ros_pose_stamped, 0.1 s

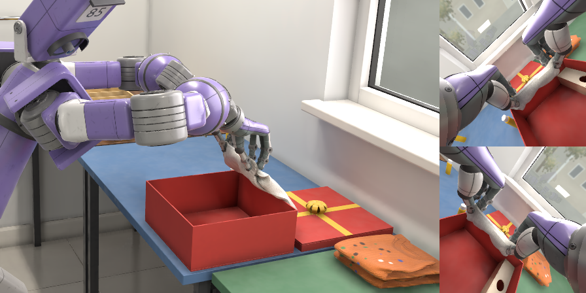R 546 -206 201, 21 1 -98, 93 30 20, 2, tips 14 34 125, 22 50 126, 3 52 127, -12 47 122. L 540 -82 204, 22 1 -98, -95 21 -21, 1, tips 15 -36 125, 22 -52 126, 4 -52 127, -13 -47 122. Base. Camera -182 -1581 753, 40 86 -32, 91 -40 6
right_pose: {position: {x: 0.5457, y: -0.2057, z: 0.2007}, orientation: {x: 0.587, y: 0.803, z: 0.067, w: 0.081}}
right_gripper: {position: 0.0022}
right_thumb: {thumb_x: 0.0143, thumb_y: 0.0337, thumb_z: 0.1246}
right_index: {index_x: 0.0217, index_y: 0.0498, index_z: 0.1255}
right_middle: {middle_x: 0.0028, middle_y: 0.0520, middle_z: 0.1266}
right_ring: {ring_x: -0.0124, ring_y: 0.0474, ring_z: 0.1217}
left_pose: {position: {x: 0.5403, y: -0.0824, z: 0.2039}, orientation: {x: -0.625, y: 0.773, z: -0.065, w: 0.088}}
left_gripper: {position: 0.0011}
left_thumb: {thumb_x: 0.0154, thumb_y: -0.0358, thumb_z: 0.1254}
left_index: {index_x: 0.0215, index_y: -0.0521, index_z: 0.1262}
left_middle: {middle_x: 0.0045, middle_y: -0.0519, middle_z: 0.1267}
left_ring: {ring_x: -0.0129, ring_y: -0.0475, ring_z: 0.1222}
base: {forward: 0.0000, left: 0.0000, turn_left: 0.000}

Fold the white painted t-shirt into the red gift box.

right_pose: {position: {x: 0.5304, y: -0.2066, z: 0.1904}, orientation: {x: 0.587, y: 0.804, z: 0.060, w: 0.075}}
right_gripper: {position: 0.0000}
right_thumb: {thumb_x: 0.0215, thumb_y: 0.0802, thumb_z: 0.0982}
right_index: {index_x: 0.0171, index_y: 0.0213, index_z: 0.1093}
right_middle: {middle_x: 0.0054, middle_y: 0.0355, middle_z: 0.1167}
right_ring: {ring_x: -0.0123, ring_y: 0.0476, ring_z: 0.1219}
left_pose: {position: {x: 0.5250, y: -0.0824, z: 0.1926}, orientation: {x: -0.626, y: 0.774, z: -0.055, w: 0.078}}
left_gripper: {position: 0.0000}
left_thumb: {thumb_x: 0.0215, thumb_y: -0.0839, thumb_z: 0.0962}
left_index: {index_x: 0.0177, index_y: -0.0215, index_z: 0.1090}
left_middle: {middle_x: 0.0052, middle_y: -0.0348, middle_z: 0.1170}
left_ring: {ring_x: -0.0127, ring_y: -0.0474, ring_z: 0.1219}
base: {forward: 0.0001, left: 0.0002, turn_left: 0.000}
